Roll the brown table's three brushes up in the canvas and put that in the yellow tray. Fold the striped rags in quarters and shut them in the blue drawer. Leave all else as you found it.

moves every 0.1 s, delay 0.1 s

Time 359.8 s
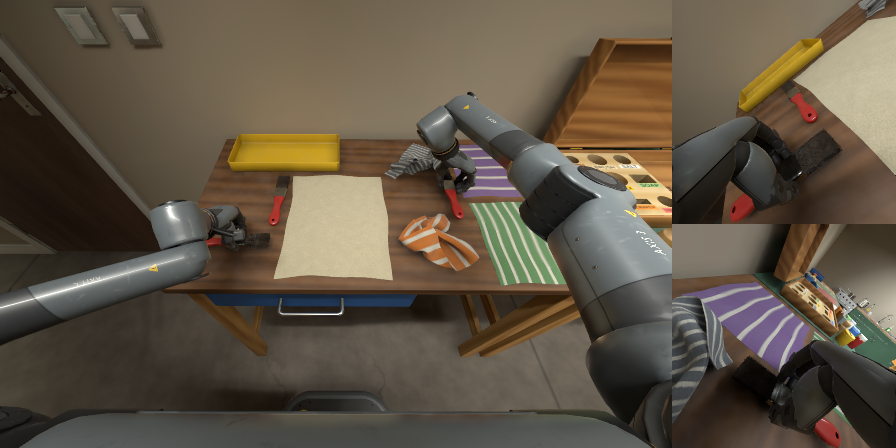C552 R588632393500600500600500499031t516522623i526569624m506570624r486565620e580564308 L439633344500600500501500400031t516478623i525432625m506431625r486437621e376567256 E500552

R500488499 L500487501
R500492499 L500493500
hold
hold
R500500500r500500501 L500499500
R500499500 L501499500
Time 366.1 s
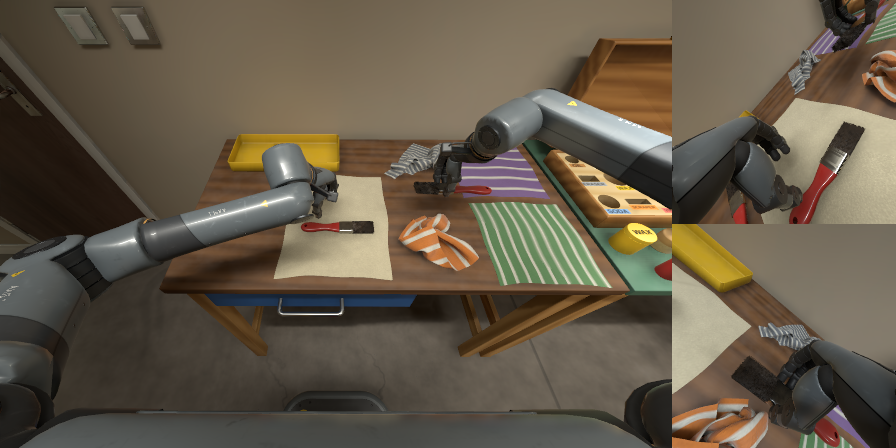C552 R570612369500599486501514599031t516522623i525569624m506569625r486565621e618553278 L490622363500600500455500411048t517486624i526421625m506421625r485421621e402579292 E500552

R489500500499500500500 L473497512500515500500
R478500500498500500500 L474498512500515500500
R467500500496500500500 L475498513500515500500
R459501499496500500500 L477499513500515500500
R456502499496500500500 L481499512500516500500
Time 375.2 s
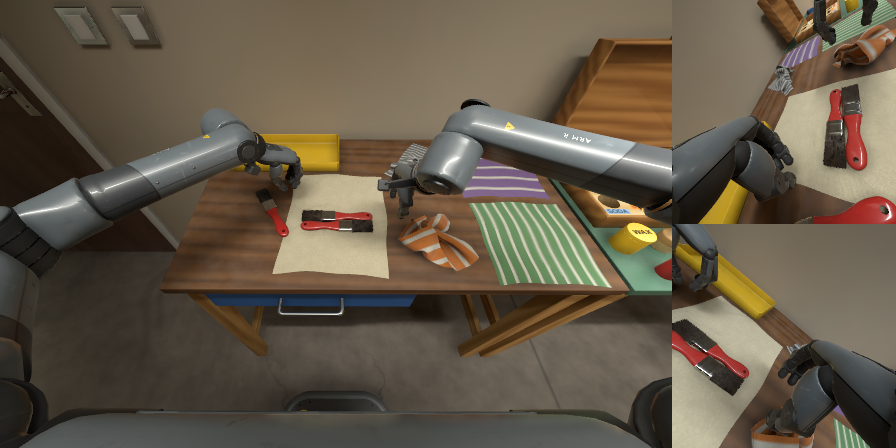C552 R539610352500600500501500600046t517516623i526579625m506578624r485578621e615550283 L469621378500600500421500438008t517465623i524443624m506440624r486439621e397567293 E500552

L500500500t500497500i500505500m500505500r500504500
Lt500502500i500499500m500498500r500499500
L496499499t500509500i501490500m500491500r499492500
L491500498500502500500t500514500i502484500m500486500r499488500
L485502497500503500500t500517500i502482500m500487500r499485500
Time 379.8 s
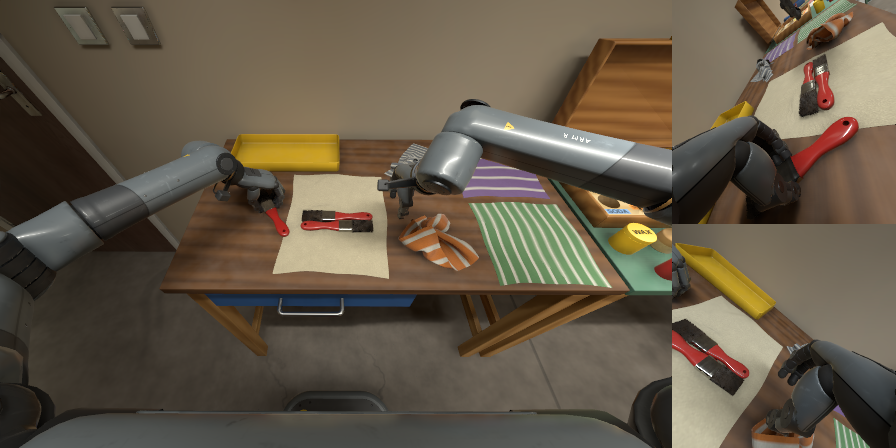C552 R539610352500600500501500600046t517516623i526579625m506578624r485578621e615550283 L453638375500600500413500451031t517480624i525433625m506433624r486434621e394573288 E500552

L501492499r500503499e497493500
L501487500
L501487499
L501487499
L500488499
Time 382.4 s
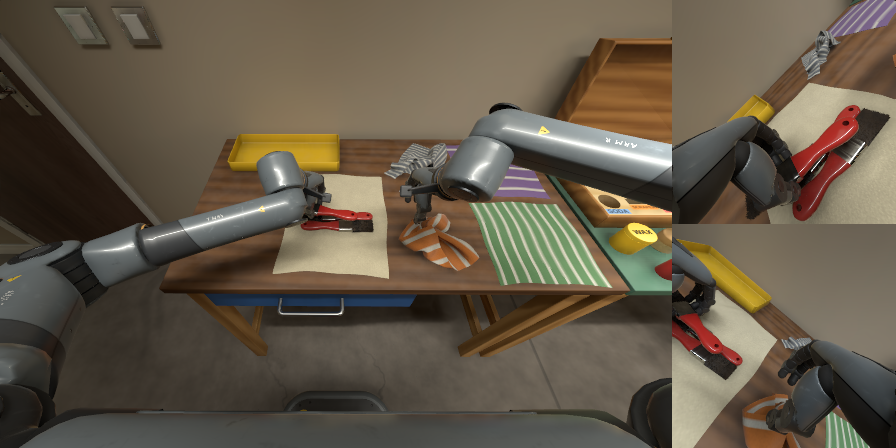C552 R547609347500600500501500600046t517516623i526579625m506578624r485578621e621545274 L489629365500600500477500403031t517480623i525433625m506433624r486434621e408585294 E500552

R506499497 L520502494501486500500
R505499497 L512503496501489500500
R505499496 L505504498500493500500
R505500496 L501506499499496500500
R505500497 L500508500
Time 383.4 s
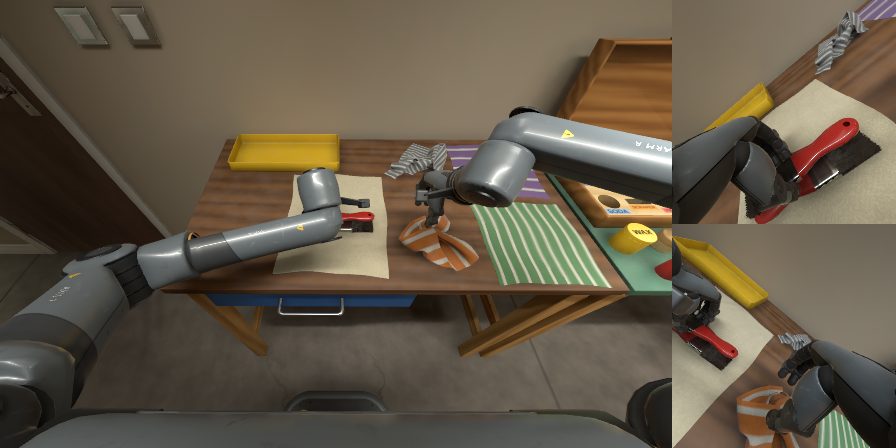C552 R552608344500600500501500600046t517516623i526579625m506578624r485578621e623543268 L497633363500600500498500400031t517480623i525433625m506433624r486434621e417590295 E500552

hold
Lt500489498i500506498m500503499r500501500
L500499500t500496500i500502500m500501500
L500498500t500501500i500499500m500499500r500499500
Lt500501500i500499500m500499500r500499500
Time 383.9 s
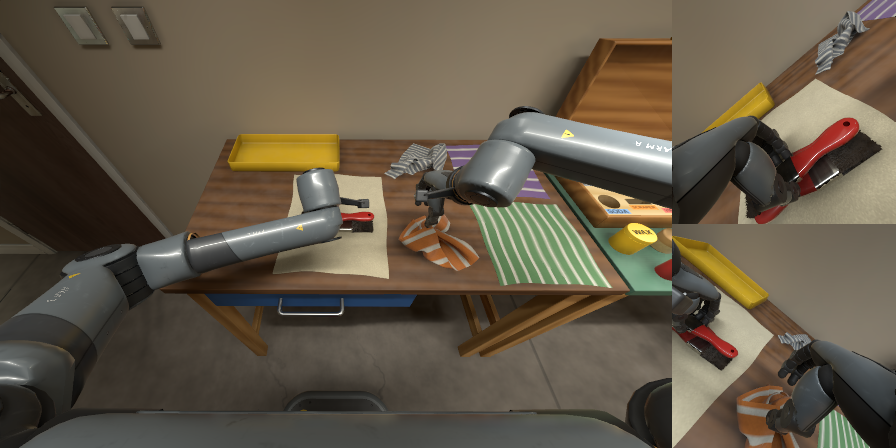C552 R552608344500600500501500600046t517516623i526579625m506578624r485578621e623543268 L497633363500600500498500400032t517481624i525432625m506433625r486434621e416590295 E500552

Lt500501500i500498500m500498500r500498500
Lt500502500i500497500m500497500r500497500
Lt500505500i501493500m500493500r499493500
Lt500504500i501492500m500492500r499491500
Lt500501500
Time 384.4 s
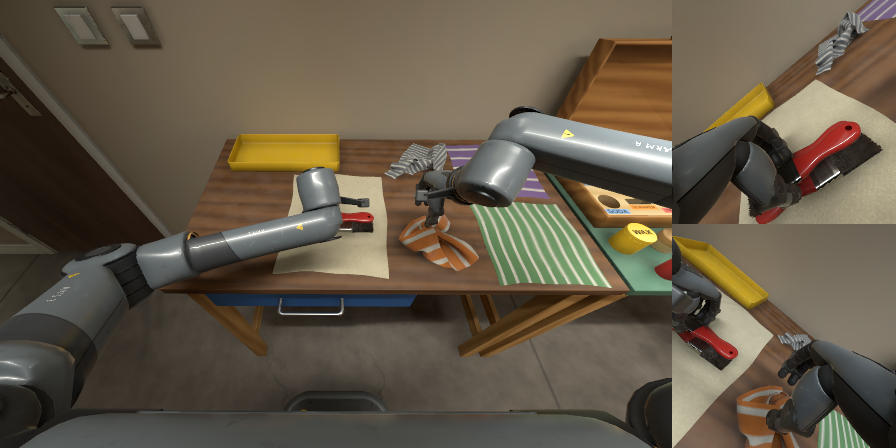C552 R552608344500600500501500600046t517516623i526579625m506578624r485578621e623543268 L497633363500600500498500400042t516485624i526426625m506427625r485428621e416590295 E500552

Lm500497500r500496500
hold
R499500499t500497500i500502499m500503500r500503500 L500499499
R496502498t500491500i501508499m500509500r499508500 L500494499
R493504496t500486500i501513500m500514500r499513500 L500488500
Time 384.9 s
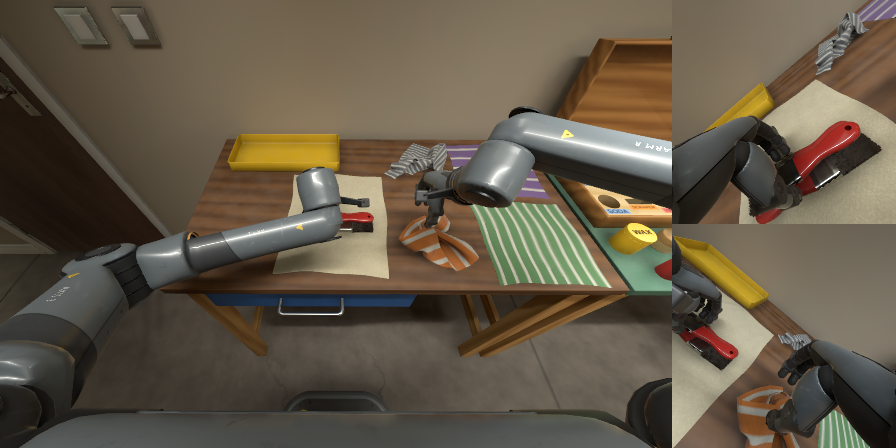C552 R551609344500600500501500600053t517513623i527581624m506581624r484582621e622543269 L497632362500600500498500400046t517485624i526422625m506422625r485422621e416590295 E500552

R489506494t500483500i501514500m500516500r499515500 L499483500
R486507492t500486500i501511500m500514500r499512500 L498481500
R485507492i501508500m500508500r499509500 L497485498500499500500e496493503
R485508492 L496490496
R485508492i500502500 L492493492
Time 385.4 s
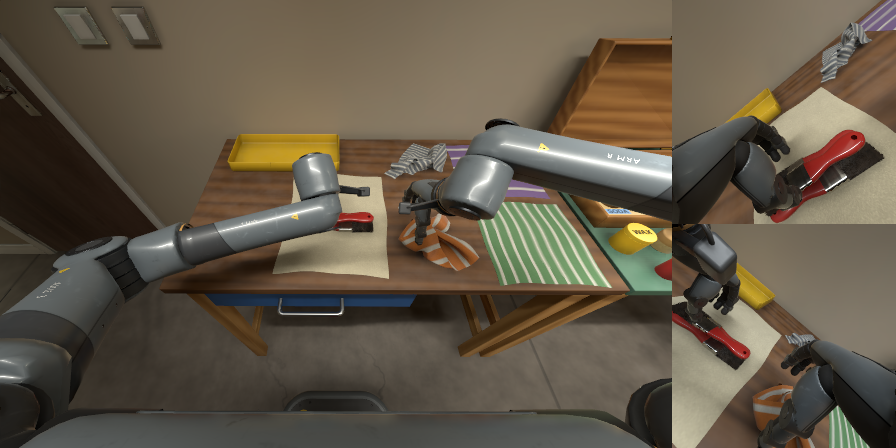C552 R544613340500600500501500600089t517494624i528599625m506600625r483600621e621547273 L496624362500600500499500400046t517485624i526422625m506422625r485422621e415587296 E500552

R485508492i500501500 L488494487
R485507491 L484496482
R485507491 L480497477
R485508492 L477497472500500500500
R485508492 L474497468
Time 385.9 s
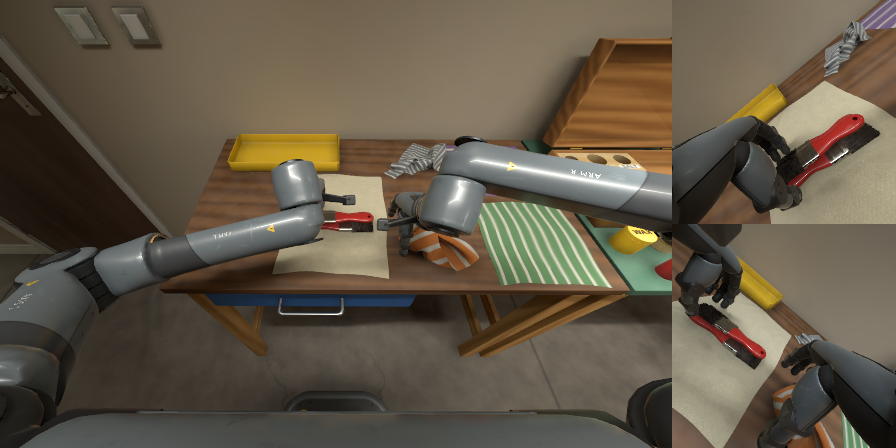C552 R536617336500600500501500600090t517494624i528600625m506600625r483600621e618552279 L486622351500600500499500400046t517485624i526422625m506422625r485422621e404587289 E500552

R485508491 L471498464e467493471
R485507492 L469499462e466489468
R488506493500500501500 L474500468
R492504495 L482500477
L491500488
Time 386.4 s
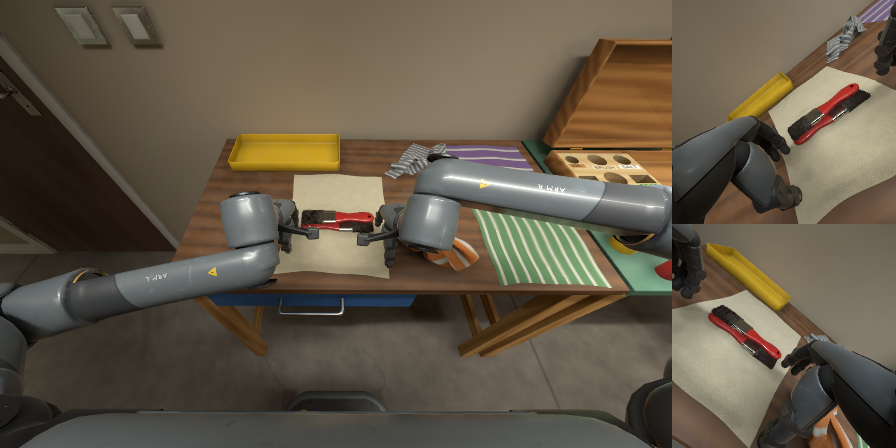C552 R530621332500600500501500600090t517494624i528600625m506600625r483600621e615557284 L473621334500600501499501400046t517485624i526422625m506422625r485422621e389583274 E500552

R500501500
hold
hold
R498502499t500503500i500497500m500497500r500498500 L501503500
R496505498t500509500i499491500m500492500r501492500 L501506500
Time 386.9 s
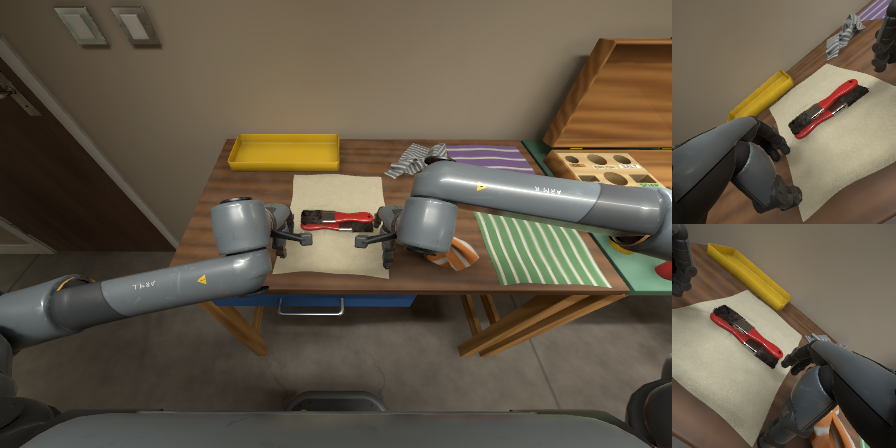C552 R529621332500600500501500600088t517494624i528599625m506599625r483600621e614557284 L472621333500600500499500400046t517485624i526422625m506422625r485422621e388583273 E500552

R495509497t500512500i499488500m500488500r501489500 L502509500
R494510496t500511500i499489500m500488500r501489500 L503511500501500500500
R493510496501500500500t500511500i499488500m500488500r501489500 L503512499
R494510496t500502500i500498500m500497500 L502511499
R495510497t500505500i500498500m500499500r501493500 L502510499
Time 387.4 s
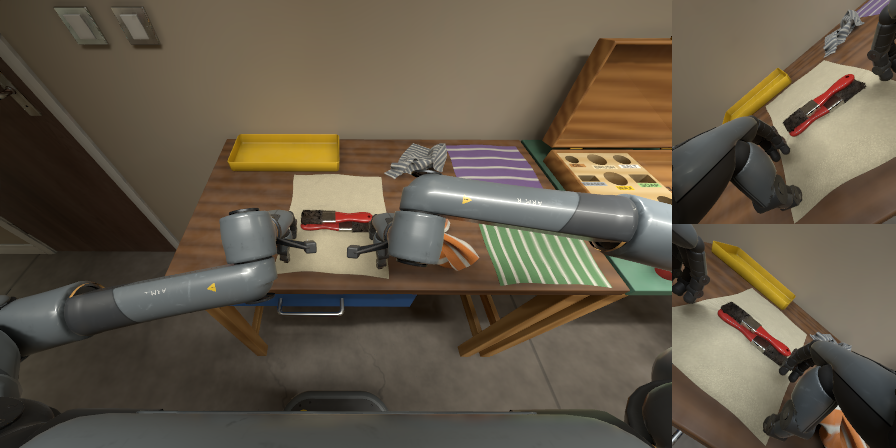C552 R526627330500600501501499600056t517510624i527582625m506583625r484583621e612561286 L473627332500600501499501400046t517485624i526422625m506422625r485422621e389585272 E500552

R495510497t500500499i500498500m500498500r500499500 L502510500
R495509497t500503500i500495500m500495500r500496500 L502509500
R496509498t500504500i500495500m500495500 L502509500501500500500
R497508498501500500500t500503500i500499500m500499500 L501509499
R497508498t500509499i500496499m500498499 L501508499
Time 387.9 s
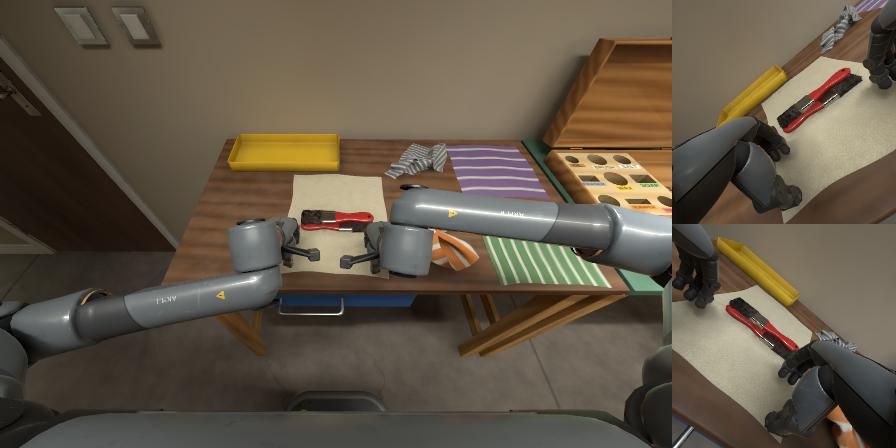C552 R523632329500600501501499600049t517514624i526579625m506579625r485578621e610565287 L474632332500600502499502400046t517485624i526422625m506422625r485422621e390588271 E500552

R498508498t500499500i500499500m500499500 L500508500
R499508500t500505500i500496500m500497500 L500507500
R500507500t500498500i500501500m500499500 L500507500
R500507500i500501500 L500507500
R500507500t500498500m500501500 L500506500e500499501
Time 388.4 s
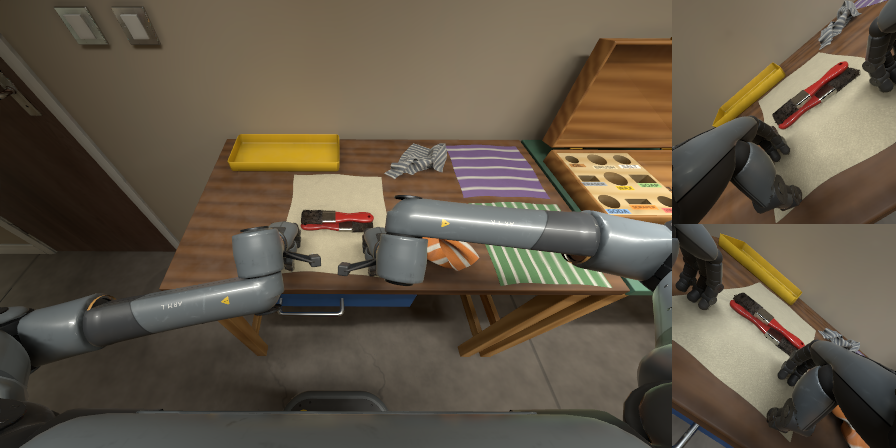C552 R523636328500600502501498600044t517517623i526577625m506577624r485578621e609567287 L474636332500600502499502400046t517485624i526422625m506422625r485422621e391589270 E500552

R500506500 L500505500
R500504500 L500503500
R500503500 L500503500
hold
hold
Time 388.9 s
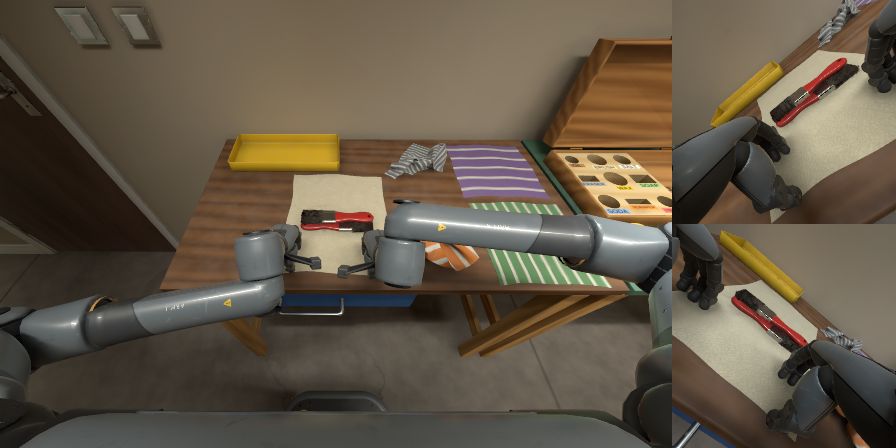C552 R523638329500600502501498600045t517516623i526577625m506578624r485578621e608568288 L474638332500600502499502400046t516485624i526422625m506422625r485422621e391589270 E500552

R500501501t500505500i499495500m500495500r501494500 L500501502t500493500i499506500m500506500r500505500
R500501503t500511500i499489500m500489500r501489500 L500501503t500488500i499511500m500511500r501511500
R501502504t500506500i500495500m500495500r500495500 L500501504t501495500i500502500m500501500r501506500
R501502505t501508499i500497499r500496500 L500501504t501487498i500506499m500503499r501506500
R501502505t502517496i499493498m500497499r500496500 L500502504t502478494i499511497m500506498r500505500
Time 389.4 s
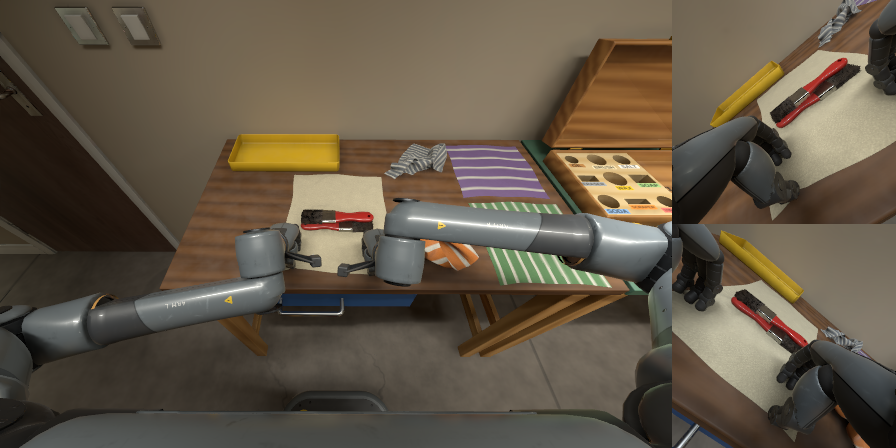C552 R523638330500600501501499600032t517522623i526570624m506571624r485570621e608568288 L474638334500600501499501400032t517476624i526429625m506428625r485431621e391589271 E500552

R500502505t502526493i499488497m500494498 L500501505t503474492i499515496m500509498
R500501504t502522493i499488497m500493498 L500500504t502481493i499511497m500507498r500503500
R500500503t501514496i499491498m500494499r500497500 L500500503t500495499i500504500r500504500
Rt500504500r500496500 Lt499502502m500502500r500504500
Rt500499501i500498500m500497500r500495500 Lt499505503i500500501m500501501r500504500
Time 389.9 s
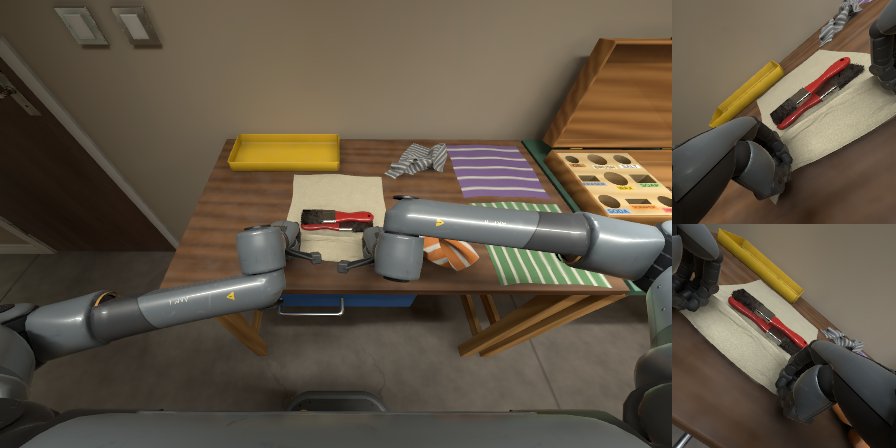C552 R523638331500600502501498600000t518547617i524557622m506562622r486564621e608568288 L474638335500600502499502400000t518455618i525442622m506438622r486438621e392589271 E500552

Rt500496503i500499501m500498501r500495500 Lt499517505i501492502m500497502r500496500
Rt500494503i500501501m500500501
Rt499493503i500501501m500500501r500497500 L500500500
Rt499494502r500497500 Lt499507502m500499501
Rt499495502i500502501
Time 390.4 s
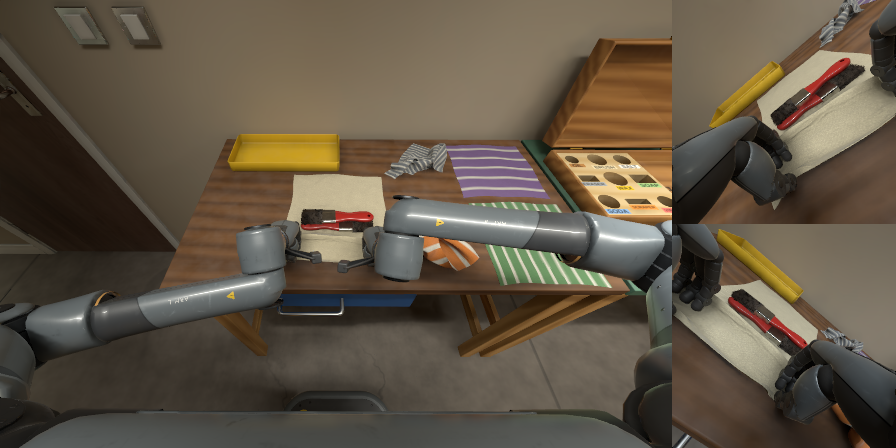C552 R523638331500600502501498600004t518539621i525558623m506561624r487557621e608568288 L474638335500600502499502400019t517470623i525434624m506435625r486434621e392589272 E500552

Rt499495502 Lt499505501
Rm500500501
Rt500496501 Lt500505501
Rr500499500
hold
Rt500497501
Ri500501501
hold
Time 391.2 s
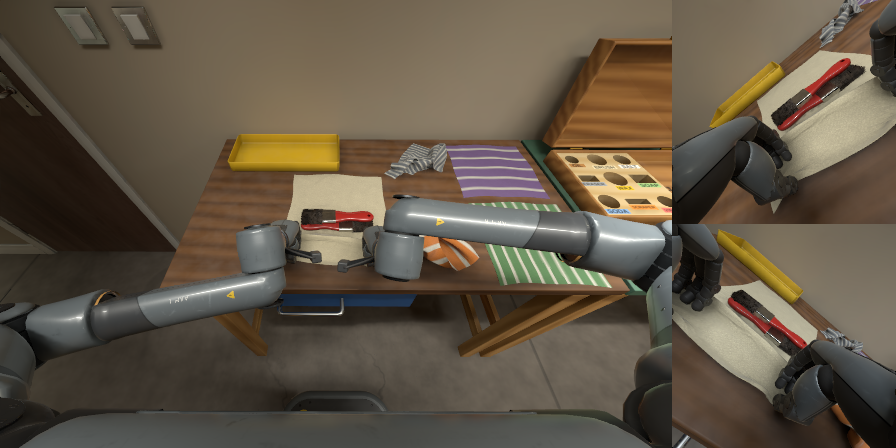C552 R523638332500600502501498600008t517536622i525560624m506561625r487556621e608568288 L474638336500600502499502400022t517472624i525434624m506435625r486434621e392589272 E500552

hold
hold
Lt499503500
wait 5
Lt500502500
hold
hold
Lt500502501
hold
hold
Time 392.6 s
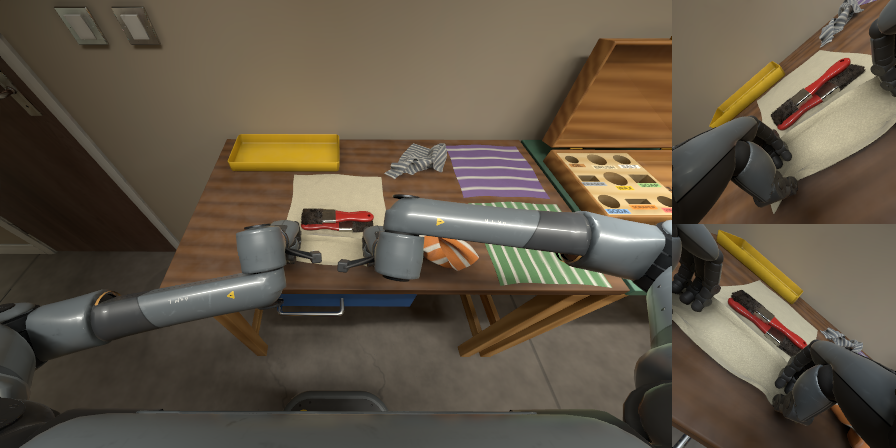C552 R523638332500600502501498600008t517536623i525560625m506561625r487556621e608568288 L474638335500600502499502400022t517472624i525434624m506435625r486434621e392589272 E500552

Rr500499500 Lt500501501
hold
hold
Lt500502500
hold
hold
hold
hold
hold
Lt500501500
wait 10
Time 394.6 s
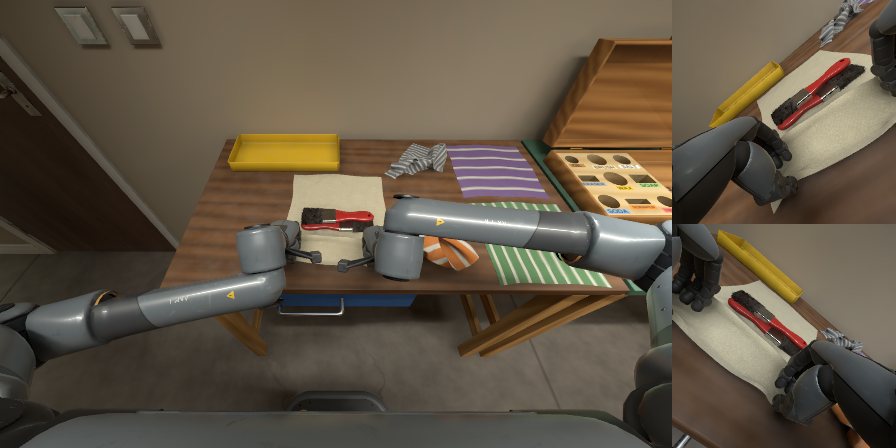C552 R523638332500600502501498600008t517536623i525560625m506561625r487555621e608568288 L474638335500600502499502400022t517472624i525434624m506435625r486434621e392589272 E500552

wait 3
R500502501t500499501i500499500m500499500 L500501501t500497500i500503500m500504500r500504500
Rt500507498i500495498m500497499 Lt500495500i500504500m500506500r500505500
R501501502t502516494i499490496m500494497 L500501502i500504500r500505500
Rt503522491i499487495m500493497 L500501503t500495500i500504500m500506500r500505500
Lt500495500i500504500m500506500r500505500
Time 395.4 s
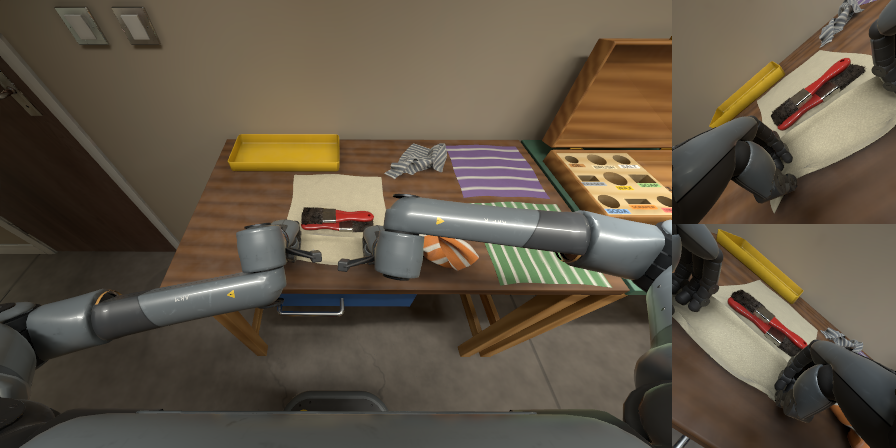C552 R523638332500600502501498600000t518546620i524555623m506556622r487555621e608568288 L474638336500600501499501400013t517469624i525439625m506441625r486440621e392589272 E500552

Rt502513494r500499500 Lt500495500i500505500m500506500r500505500
Rt502513494i499489496m500497499 Lt500494499i500505500m500506499r500505500
Rt500493504i500499501m500500502r501494500 Lt500494500i500505500m500506500r500505500
Rt500494504 Lt500494500i500505500m500505500r500506500
Rt500496503i500498501m500498502r500495499 Lt500495500i500505500m500504500r501506500
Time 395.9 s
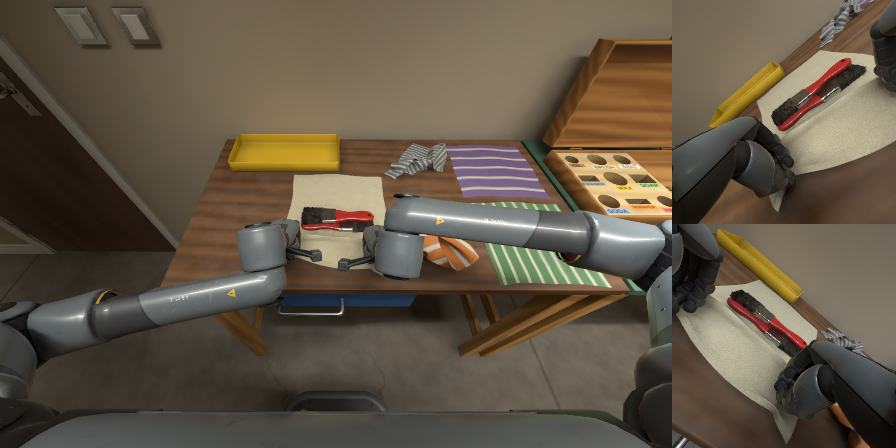C552 R523638332500600502501498600000t517542622i524555624m506555624r487550622e608568288 L474638336500600501499501400000t516463624i524446625m506450625r487448621e392589272 E500552

Rt500501501i500497500m500497500 Lt501493499i500505499
R500501501t500503501i500495500m500496500 Lt501492499i500505499
Ri499495499m500495500r500499500 Lt501491497m500504498
Rt500504500i499494499m500495500 Lt502481493i499510496m500507496
R500502500t501508497i499494498m500498499 Lt504472488i499515494m500510495
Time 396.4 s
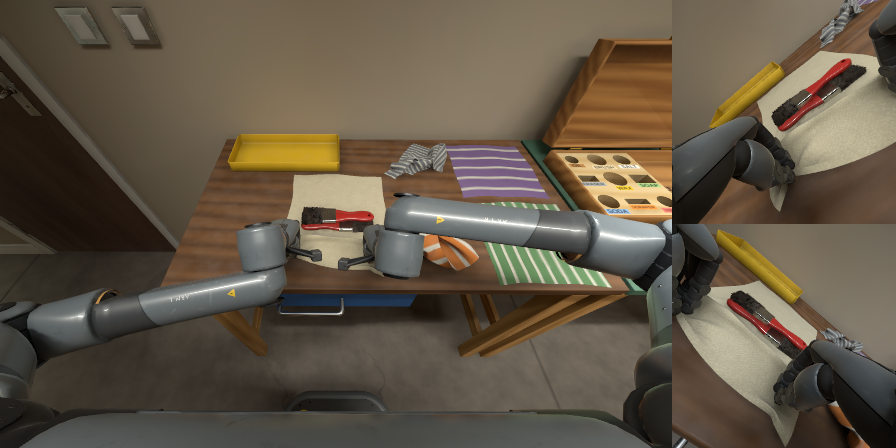C552 R523638332500600502501498600000t516542625i524553626m506551625r487548621e608568288 L474638336500600502499502400000t517461625i524449625m506451626r487452621e392589272 E500552

Rt502519493i499488496m500495497 Lt504470487i499516493m500510495
Rt504528488i499483493m500492496
Rt504529487i498482492m500492495
hold
hold
Rt505526488
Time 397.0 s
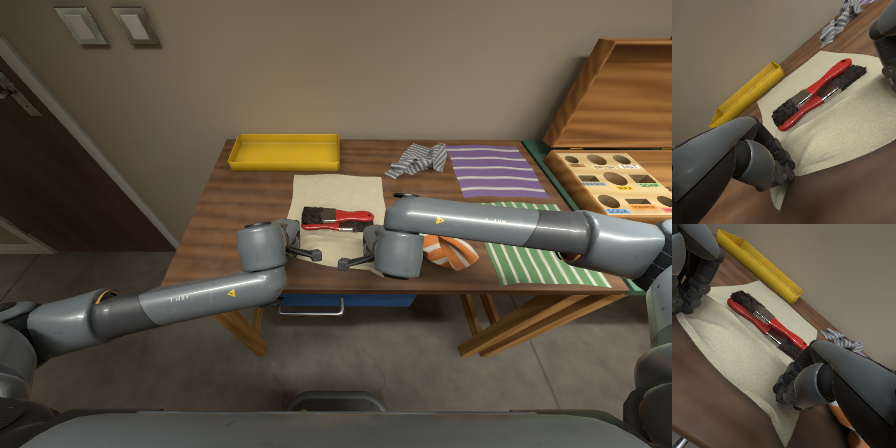C552 R523638332500600502501498600000t515546623i524552625m506551625r487547621e608568288 L474638336500600502499502400000t516460624i524449625m506450626r487452621e392589272 E500552

Rm500491496
hold
R500499501 L500500500
R500497501498500500500 L500497501499500500500
R500494502497500500500 L500494502497500500500
R500490503497500500500 L500491502496500500500
R500489503497500500500 L500489502497500500500
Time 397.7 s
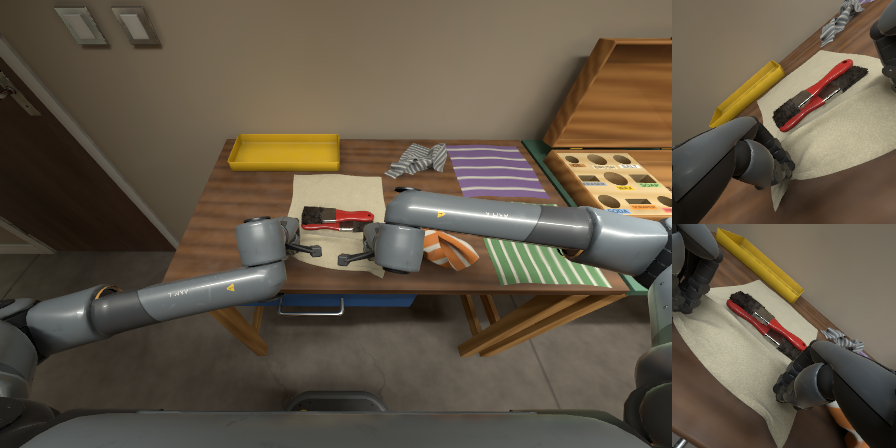C552 R523635333500600498501502600000t515546623i524552625m506551625r487547621e608566289 L474635336500600498499498400000t515455623i524450625m506452625r487452621e392588273 E500552

R500489503496500500500 L500488502497500500500
R500491503497500500500 L501490501497500500500
R499493502498500500500t501497500i500499499m500500499r500504500 L501493501497500500500
R499496501 Lt501503501i500499500m500497499r500497500
R499499500499500500500t501497500i500499500 L500499500
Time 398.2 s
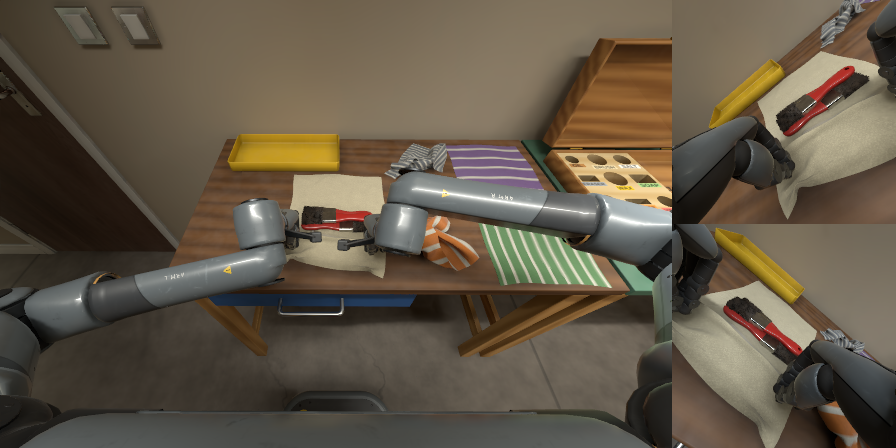C552 R523631334500600493501507600000t516543624i524553625m506552625r487550621e608564290 L475631337500600493499493400000t516455623i524448625m506451625r487451621e392587276 E500552

Rt501501499i500498499 Lr500497500
Lt501498499i500503499
Ri500498499 Lt501499499i500502499
Rt500504499i500497499m500499500 Lt501500499
Lt500499499i500502499
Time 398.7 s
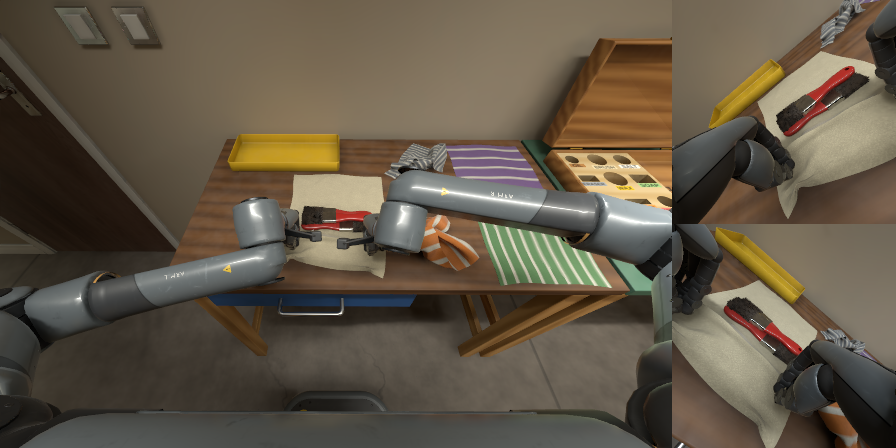C552 R523631334500600493501507600000t516542623i524553625m506551625r487551621e607564290 L474631337500600493499493400000t516457623i524447625m506449625r487449621e392587276 E500552

Lt501498499i500503499
Rt501502499i500498499 Li500502499
Lt501498499
hold
Rt500503498i500497499m500499499
R501500500501500500500t500500499i500501500m500502500r500503501 L500500501501500500500t500502500i500499500m500497500r500497500
R501500499503500500500t500486502i501513502m500514502r499512502 L500500503503500500500t500515502i501486502m500488502r499488501
R501501498506500500500t500475502i503530502m500525502r498523501 L501501505506500500500t500526502i502474502m500477502r498478501
R502502497508500500500t500470500i503530500m500526500r498526500 L501502506508500500500t500530500i502474500m500476500r498477500
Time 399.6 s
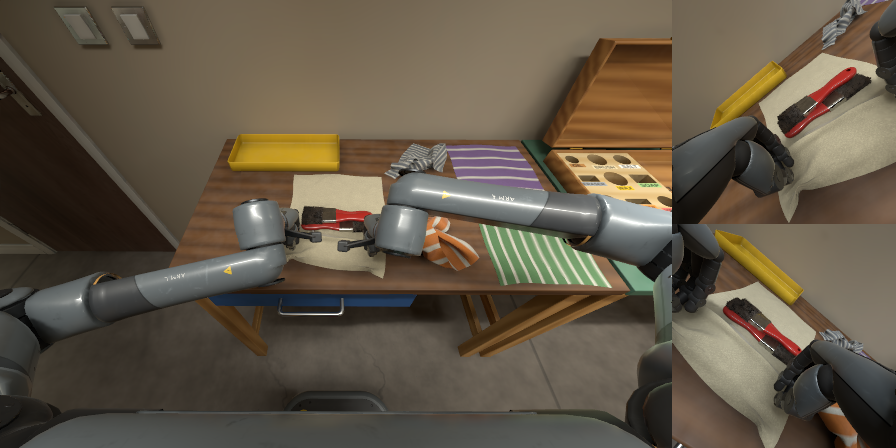C552 R523631334500600498501502600019t516530624i525567627m506564626r486563622e608564289 L475631339500600498499498400018t516470624i525434627m506437626r486437622e392587275 E500552

R502502497509500500500t500477499i502518498m500515499r498517499 L500503506509500500500i502484499m500485499
R502502498509500500500t500488499i501507498m500511499r499510499 L500503504509500500500i501492499m500489499r499490499
R501502498507500500500t501496500m500507499r499507499 L500502502507500500500t500503500r499494499e498500497
R500503498504500500500 L500502501504500500500
R500503499 L500503501t501500500i500500499
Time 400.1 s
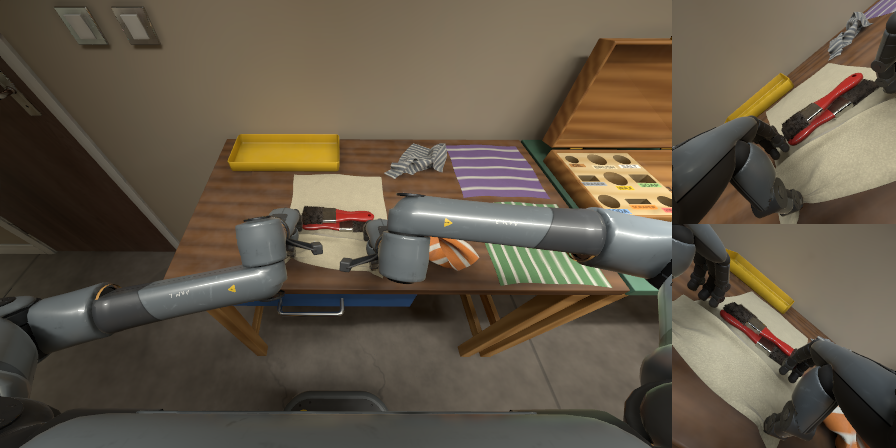C552 R524632333500599511501489599060t517509624i527585625m506585625r484585621e609566287 L475632341500599511499511401057t516490623i527417626m506417625r484418621e392588273 E500552

R500503500 L500503500501500500500t501499500
R500502500501500500500 L500502500
R500502499 L500502500501500500500
R500502498501500500500 L500502500
R500503499501500500500 L500503499501500500500
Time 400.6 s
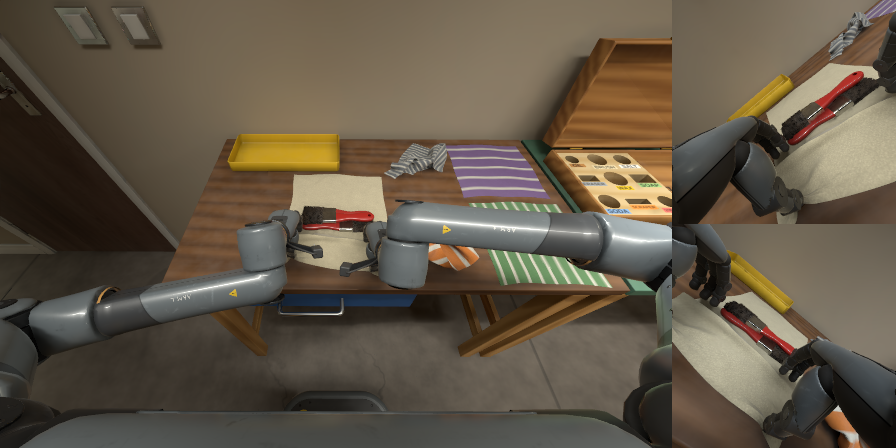C552 R524634333500599513501487599060t517509624i527585625m506585624r484585621e609567287 L475634341500599513499513401056t517489623i527417625m506417625r484418621e392589273 E500552

R500502500501500500500
R500501500 L500502500501500500500
R500501499
hold
R500500500
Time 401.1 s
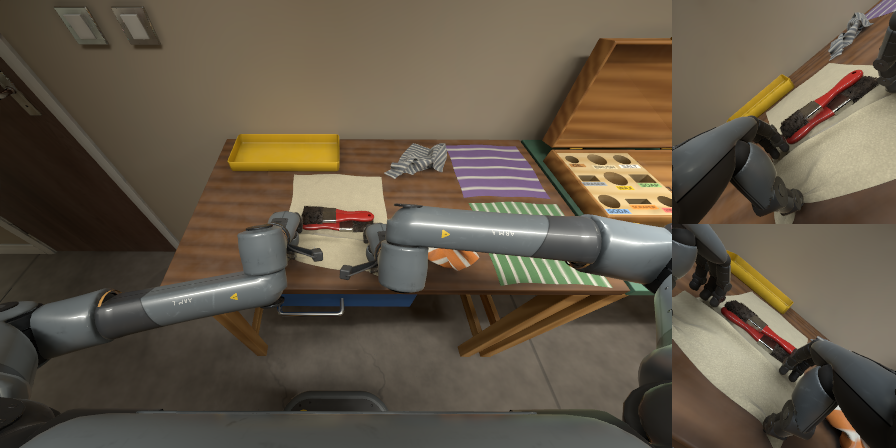C552 R524635333500599514501486599060t517509624i527585625m506585624r484585621e609567287 L475635341500599514499514401056t517489623i527417625m506417625r484418621e392589272 E500552

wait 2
R500502500 L500502500
R500504500 L500504500
R500505500 L500505500
R500504500 L500505500
R500503499 L500503497
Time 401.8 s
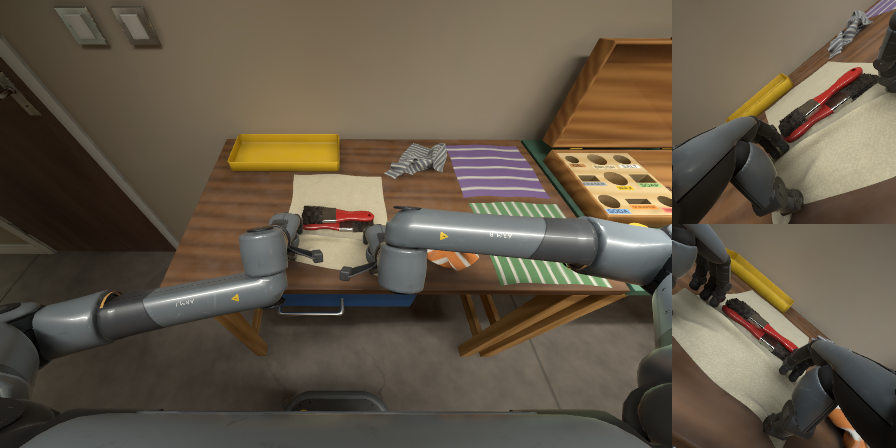C552 R524636333500599514501486599060t517509624i527585625m506585624r484585621e609568287 L475637341500599514499514401056t517489623i527417625m506417625r484418621e392590272 E500552

L500501494
R500501498 L500501491
R500501498t500499500 L500501490
R500501498 L500501490
R500502497t500498500 L500501490499500500500t500502501
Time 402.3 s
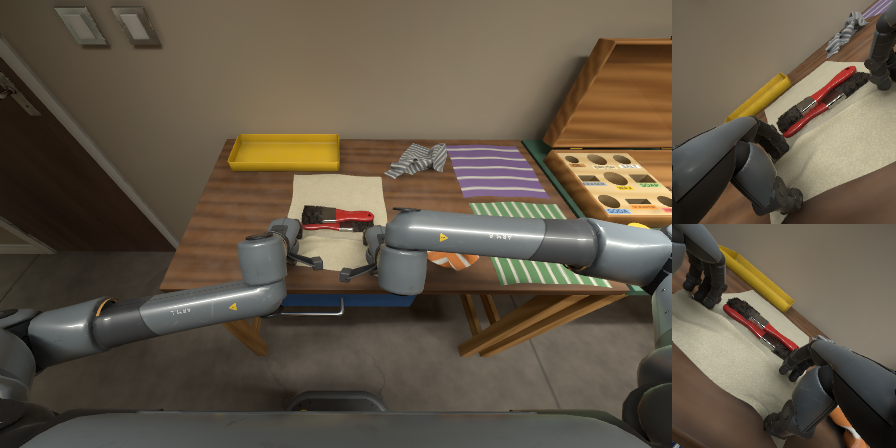C552 R524636332500599513501487599059t517510624i527585625m506585624r484585621e609568287 L475637337500599514499514401054t517488623i527417625m506417625r484418621e391591270 E500552

R500503497496500500500 L500503492495500500500
R500505498491500500500t500497500 L500504496491500500500
R500505500490500500500 L500505499491500500500
R500505500492500500500t500496500 L500505500493500500500t500503500
L500504499496500500500
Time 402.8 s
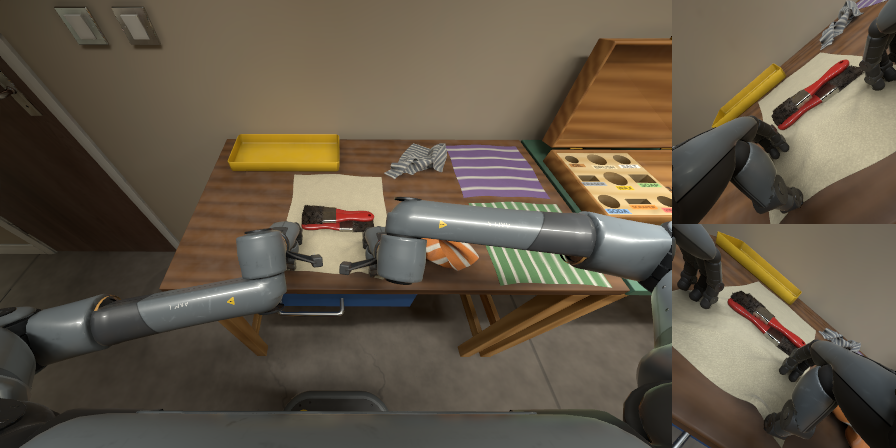C552 R524638331500600501501499600059t517510624i527585625m506585624r484585621e608567288 L475638334500600501499501400054t517487624i527417625m506417625r484418621e392590271 E500552

Rt500496500 Lt501504500
Lm500501499
Rt500497499
hold
hold
Rm500499500
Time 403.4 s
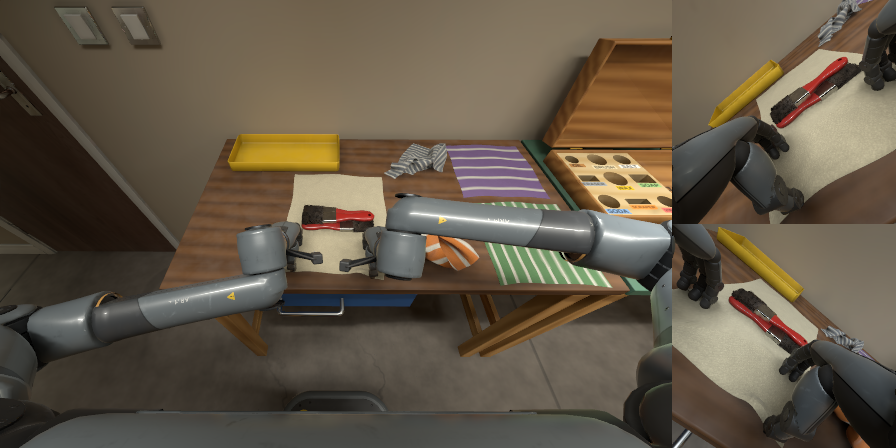C552 R524638331500600500501500600062t517507623i527585625m506585624r484585621e608567288 L475638334500600500499500400055t517489624i527417625m506418624r484418621e392590271 E500552

Rt500499501i500499500
Rt500503501i500498500m500497501r500497500 Lt500499500i500503500m500502500r500503500
Rt500506501i500495500m500495501r500495500 Lt500496500i500505500m500504500r500505500
R501503500m500495500 L500503500m500504500
Ri500495500m500495500r500495500 Lt500495500i500505500m500504500r500505500
Ri500495500m500495500r500495500 Li500505500m500504500r500505500
Rt500504500i500495500m500495500r500495500 Li500505500m500504500r500505500
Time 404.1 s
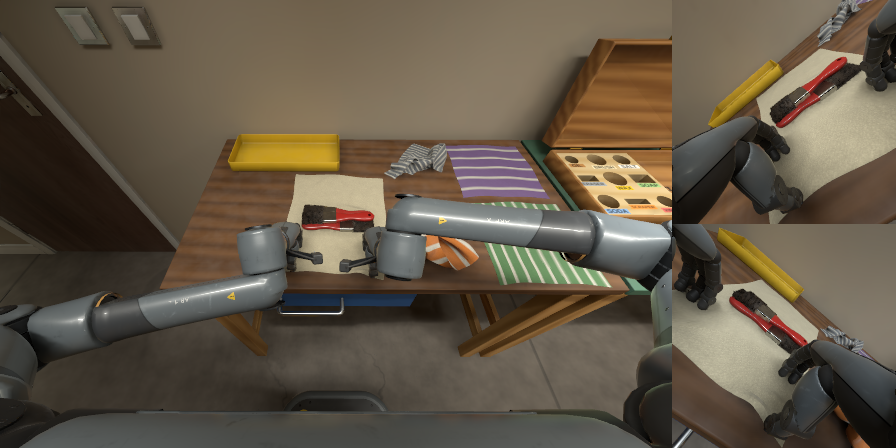C552 R524638331500600500501500600053t516510624i527579625m506580625r485579621e608567288 L475638334500600500499500400048t517487624i526423625m506423624r485424621e392590272 E500552

Ri500495500m500495500r500495500 Lt500495500i500505500m500504500r500505500
Rt500505500i499495500m500495500r500495500 Li500505500m500504500r500505500
Ri499495500m500495500r500495500 Lt500494500i500505500m500504500r500504500
Rt501505500i499494500m500495500r500495500 Lt500494500i500505500m500504501r500504500
Rt501506500i499494500m500495500r500495500 Lt500494500i500505500m500504501r500504500
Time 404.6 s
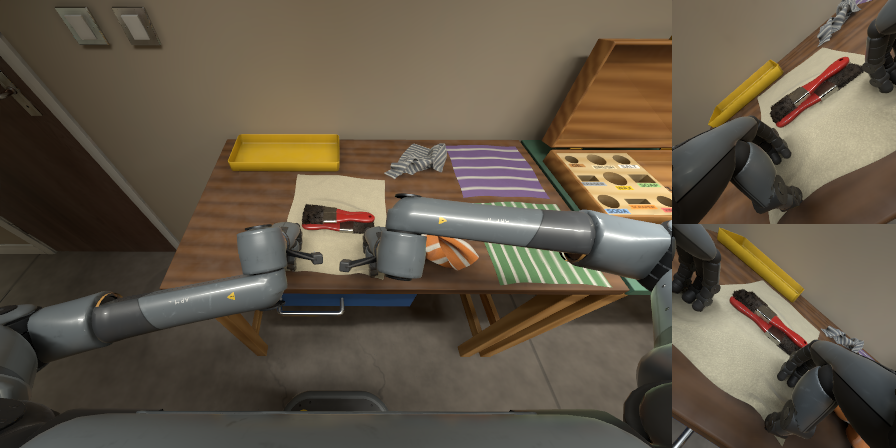C552 R524638331500600500501500600045t516512624i526572625m506573625r485571621e608567288 L475638334500600500499500400039t516485624i526431625m506429624r485431621e392590272 E500552

Rt501506500i499494500m500495500r500495500 Lt501493500i500505500m500505500r500504500
Rt500506500i499493500m500495500r500495500 Lt501493500i500505500m500506500r500504500
Rt500507500i499493500m500494500r500495500 Lt501493500i500505500m500506500r500504500
Rt500507500i499492500m500494500r500495500 Lt501492500i500505500m500505500r500504500
Rt500507500i499492499m500494500r500495500 Lt501492500i500505500m500506500r500505500
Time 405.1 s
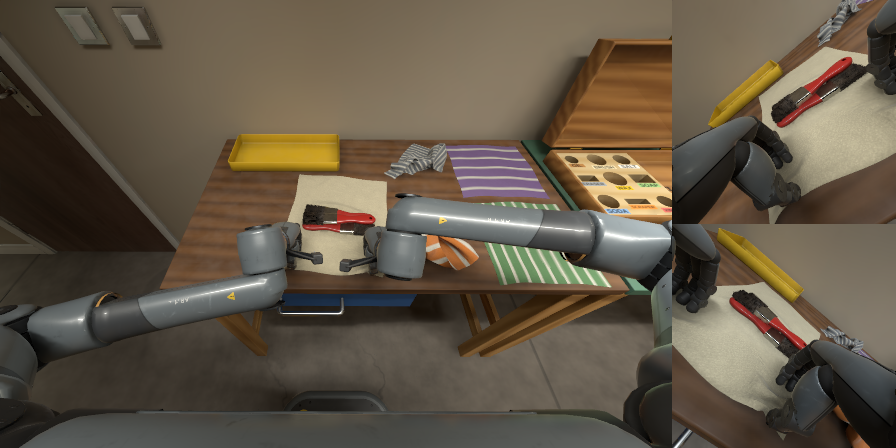C552 R524638331500600500501500600031t516518624i525564626m506565625r486564621e609567288 L475638334500600500499500400026t516480624i525439625m506437625r486437621e392590272 E500552

Rt501507500i499491499m500494500r500495500 Lt500491500i500505500m500506500r500505500
Rt501507500i499492499m500494500r500495500 Lt500491499i499505500m500506500r500505500
Rt501508500i499493500m500494500r500495500 Lt500491499i499506500m500506500r500505500
Rt500508500i499494500m500494500r500495500 Lt501491500i499506500m500506500r500505500
Rt500509499i499493498m500494499r500495500 L499503502500500500500i499506499m500506499r500505500
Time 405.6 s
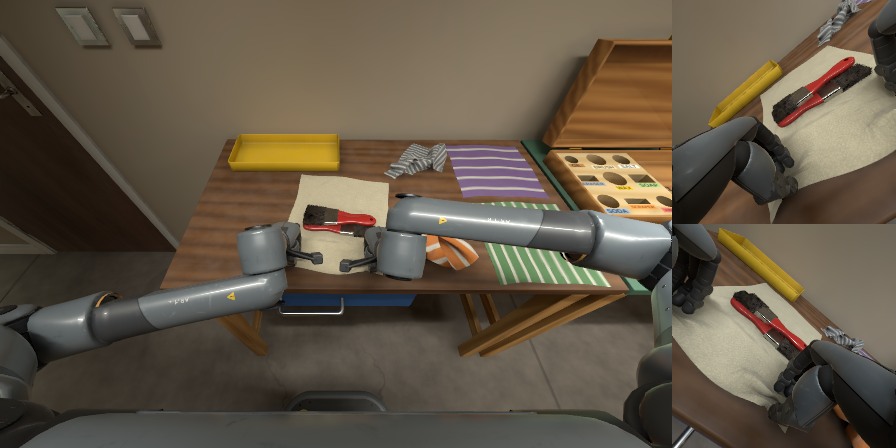C552 R524638331500600500501500600015t516524624i524553626m506556625r487556621e609567288 L475638334500600500499500400008t516471624i524446625m506446625r487445621e392590272 E500552

Rt500510499m500494499r500494500 L500504502t501493500i500505499m500506500r500505500
Rt501510499m500494499r501494500 Lt500491499m500504500r500505500
Rt501509499m500496500 Lt501490499
Rt501510499i500503501 L499504502t501492499
Rt501510498i500501500 Lt502485496i499507498m500504498
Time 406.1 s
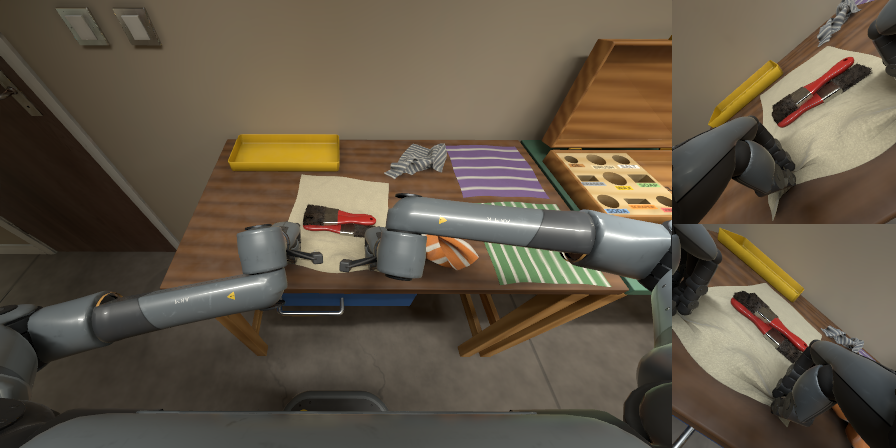C552 R524638331500600500501500600000t516530625i523545623m506548625r487548621e609567289 L475638334500600500499500400000t516465625i524450625m506452625r487452621e392590272 E500552

Rt503521494i500494498m500496498 Lt503475490i499513494m500507496
Rt504531488i499488494m500492496 Lt505467484i498518491m500509494
Rt505534486i499486493m500492495 Lt505466485
Lm500507496
hold
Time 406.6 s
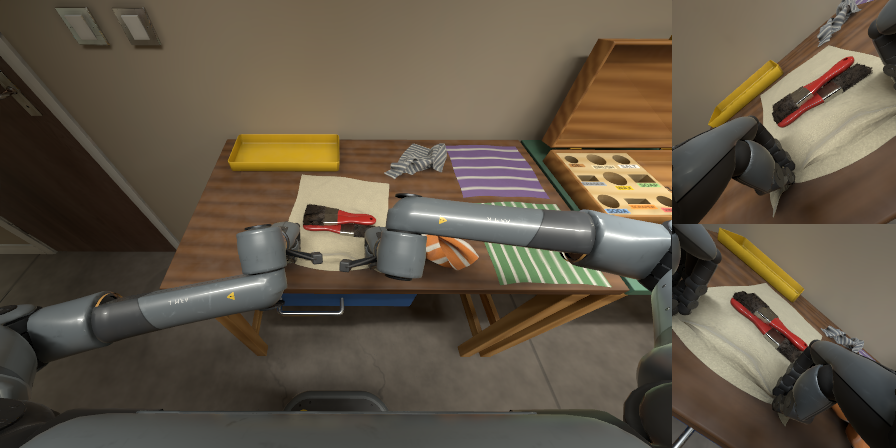C552 R524638331500600500501500600000t515534624i523547624m506547624r487548621e609567288 L475638334500600500499500400000t516462624i524450625m506454624r487452621e392590272 E500552

Rt505531487
hold
hold
hold
hold
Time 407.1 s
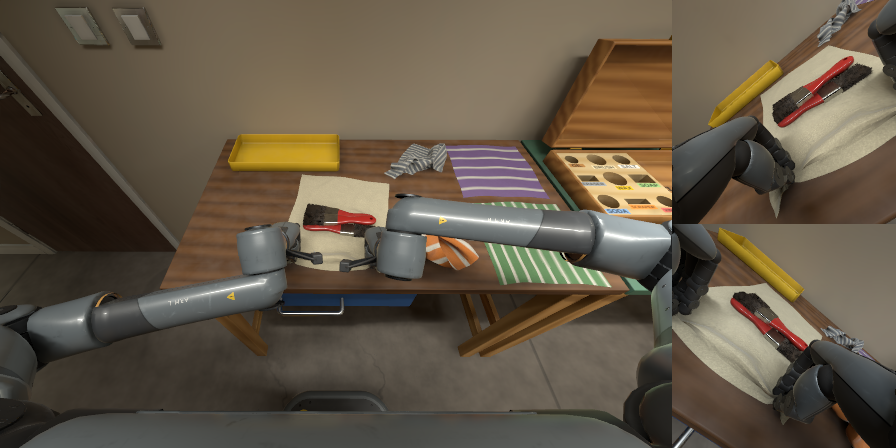C552 R524638331500600500501500600000t515534624i523547624m506548624r487548621e609567288 L475638334500600500499500400000t516462624i524449625m506454624r487452621e392590272 E500552

hold
hold
hold
R501501503 L500501503e499497502
R501499503499500499500 L500499503499500500500
